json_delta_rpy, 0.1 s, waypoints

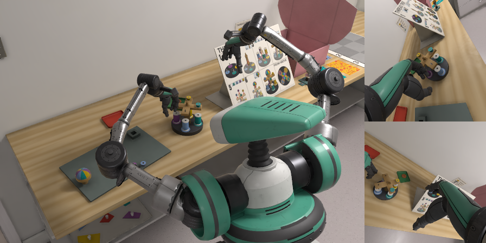R 573 -168 322, 0 0 -100, 100 0 0, 96, tips 15 -12 123, 21 106 124, 4 106 125, -13 107 122, -28 104 102. L 617 86 144, 1 -2 -100, -54 84 -2, 30, tips 15 -24 124, 24 -69 125, 6 -69 125, -10 -40 66, -22 -39 60. Base. Camera -442 521 960, 72 -33 -61, -42 -91 -1

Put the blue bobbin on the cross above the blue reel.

{"right": {"position": {"x": -0.4, "y": -0.1, "z": 0.9}, "rotation": {"roll": 0.0, "pitch": -0.1, "yaw": 0.0}}, "left": {"position": {"x": -54.2, "y": 79.5, "z": -24.6}, "rotation": {"roll": 0.2, "pitch": 0.4, "yaw": 1.5}, "thumb": {"thumb_x": 0.1, "thumb_y": 0.2, "thumb_z": 0.0}, "index": {"index_x": 0.0, "index_y": -0.4, "index_z": 0.0}, "middle": {"middle_x": 0.0, "middle_y": 0.4, "middle_z": 0.0}, "ring": {"ring_x": -0.1, "ring_y": -0.7, "ring_z": -0.8}, "little": {"little_x": 0.2, "little_y": 0.0, "little_z": 0.1}}, "base": {"forward": 0.7, "left": -0.6, "turn_left": 0.0}}
